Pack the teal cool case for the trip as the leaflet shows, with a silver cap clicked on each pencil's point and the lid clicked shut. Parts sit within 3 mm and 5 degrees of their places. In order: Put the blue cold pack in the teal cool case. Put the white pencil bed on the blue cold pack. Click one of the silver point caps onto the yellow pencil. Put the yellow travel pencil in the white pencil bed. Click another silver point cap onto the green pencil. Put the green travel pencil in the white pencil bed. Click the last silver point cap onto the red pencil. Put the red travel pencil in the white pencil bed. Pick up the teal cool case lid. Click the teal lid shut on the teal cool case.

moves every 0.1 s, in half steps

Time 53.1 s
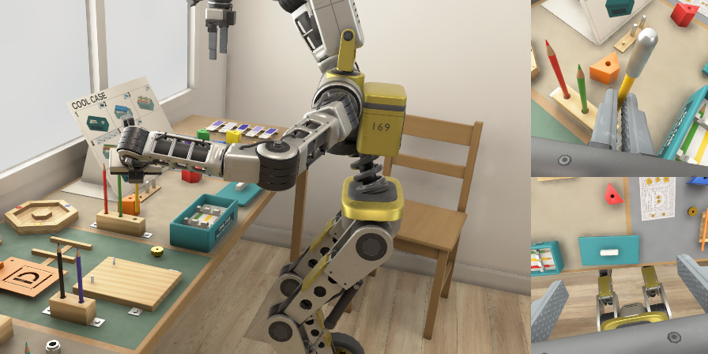C522 R471569653500600500517500598110e524527700 L432627564486566574599503516006e510595509

L529510501447514503500e496474500
L531512500445514502500e491480504
L531510500447514503500e483488509
L531510500447514503500
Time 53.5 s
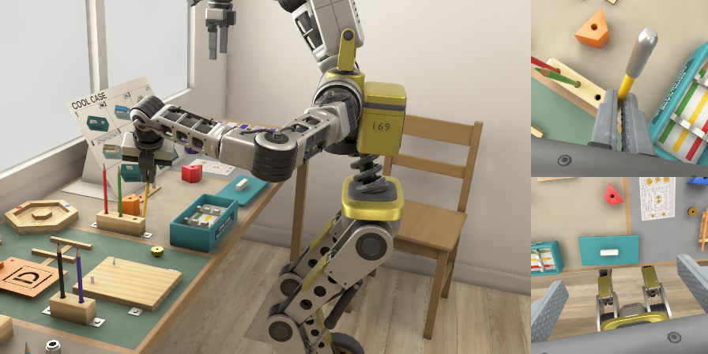C522 R471569653500600500517500598110e524527700 L438630565490590543599510503006e508591510

L535512500447514503500
L540516503445514502500
L548522506445514502500
L558528509447514503500
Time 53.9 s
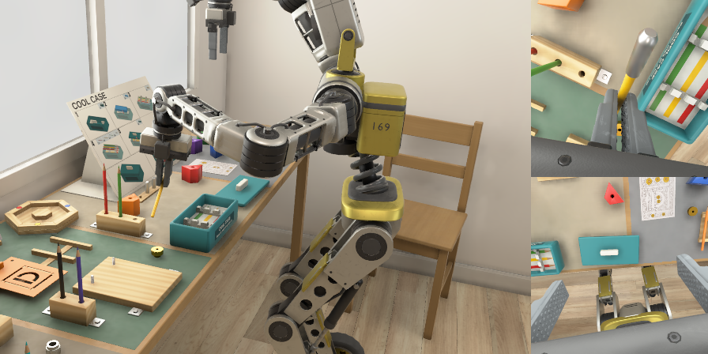C522 R471569653500600500517500598110e524527700 L447633565490599504599511488006e503591513

L569536513448514501500
L575542515446514500500
L574542517448514501500e454510542
L569538518454512503500e450496549
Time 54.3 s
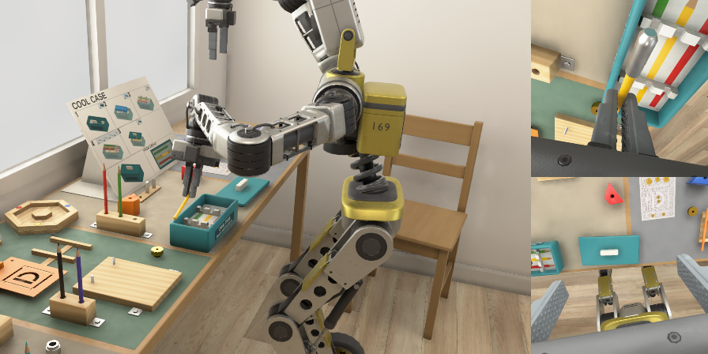C522 R471569653500600500517500598110e524527700 L463642568486593466596505474006e495593519

L555530514464510502500e454486545
L537520508474506501500e464490541
L519510504487502499500e480494521
L506504501e495498504
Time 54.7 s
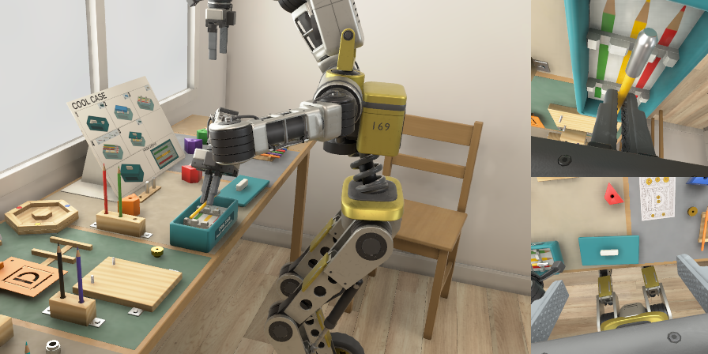C522 R471569653500600500517500598110e524527700 L472646570482584448595501469006e488591528

hold
hold
L502520501e497500505
L502540501501498498500e495502509
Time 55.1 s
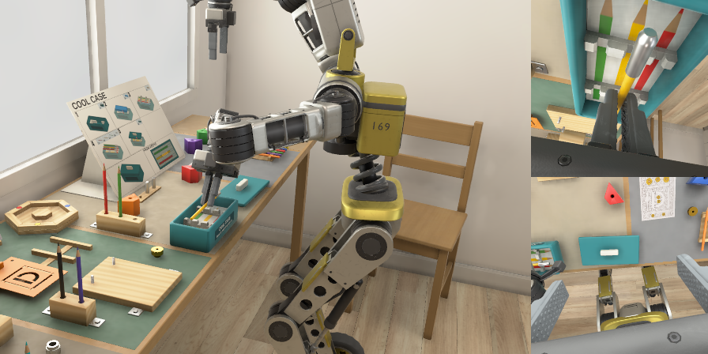C522 R471569653500600500517500598110e524527700 L472648570483584448595500469006e487591528

L499538502e494500510
L499528502e495498509
L500516500
hold
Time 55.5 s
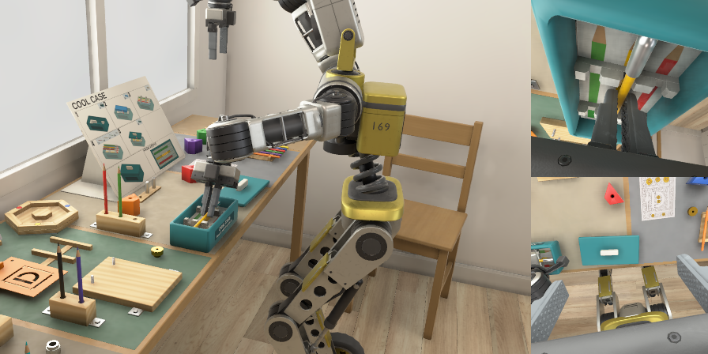C522 R471569653500600500517500598110e524527700 L472655571484584448595500470006e486591529

hold
hold
L500500500500500500510
L500500500500500500506
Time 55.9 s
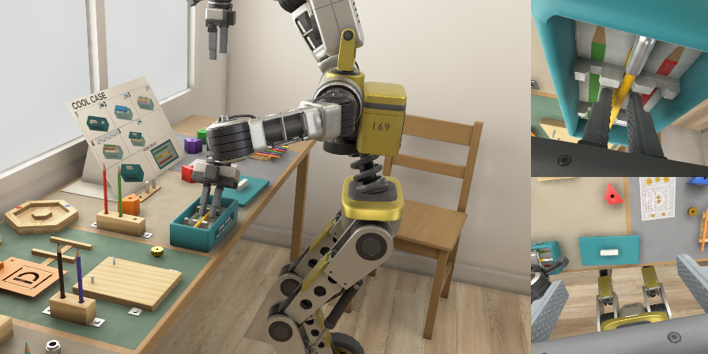C522 R471569653500600500517500598110e524527700 L472655570484584448595500470016e487591529

hold
hold
hold
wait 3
L499472502e497472501
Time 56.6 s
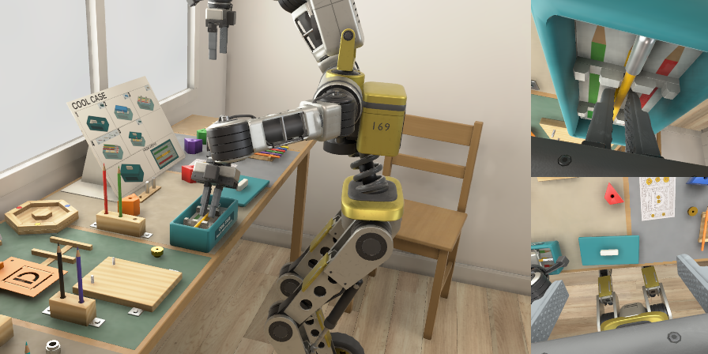C522 R471569653500600500517500598110e524527700 L472655570484584448595500470012e487591529

Re502500501 L498446503e496442502
L490432513503502499500e497428505
L477436526507502497516e495430516
L455464552515502495500e486444531
